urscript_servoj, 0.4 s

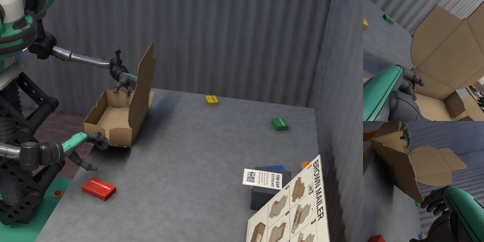R joints -7 37 16 96 111 -62 -120, 468 -320 870, 71 28 -65, 6 89 45, 60, tips 15 10 124, 21 84 125, 4 84 125, -12 85 122, -28 87 109. L joints -7 19 0 97 106 -49 -6, 435 117 856, 1 -99 -12, -100 -1 1, 51, tips 21 0 125, 18 -90 127, 7 -44 73, -9 -40 65, -21 -39 58. Torso joints 280. Base. Camera 899 -1416 1727, -14 84 -53, 98 19 4
servoj([-0.1274, 0.6460, 0.2740, 1.6702, 1.9434, -1.0838, -2.0888]) # right
rq_move(97) # right
set_thumb([0.015, 0.010, 0.124]) # right
set_index([0.021, 0.084, 0.125]) # right
set_middle([0.004, 0.084, 0.125]) # right
set_ring([-0.012, 0.085, 0.122]) # right
set_little([-0.028, 0.087, 0.109]) # right
servoj([-0.1275, 0.3345, -0.0045, 1.6969, 1.8500, -0.8595, -0.1046]) # left
rq_move(119) # left
set_thumb([0.021, 0.000, 0.125]) # left
set_index([0.018, -0.090, 0.127]) # left
set_middle([0.007, -0.044, 0.073]) # left
set_ring([-0.009, -0.040, 0.065]) # left
set_little([-0.021, -0.039, 0.058]) # left
set_torso([0.280])
set_base([0.000, 0.000, 0.0000])

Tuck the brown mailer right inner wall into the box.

servoj([-0.1173, 0.5681, 0.1781, 1.7486, 1.8924, -0.9684, -2.1159]) # right
rq_move(96) # right
set_ring([-0.013, 0.085, 0.122]) # right
servoj([-0.1186, 0.3283, -0.0070, 1.6673, 1.8552, -0.8683, -0.1135]) # left
rq_move(114) # left
set_thumb([0.014, 0.000, 0.125]) # left
set_index([0.014, -0.092, 0.126]) # left
set_ring([-0.010, -0.040, 0.065]) # left
set_little([-0.021, -0.038, 0.059]) # left
set_base([0.000, 0.000, -0.0001])
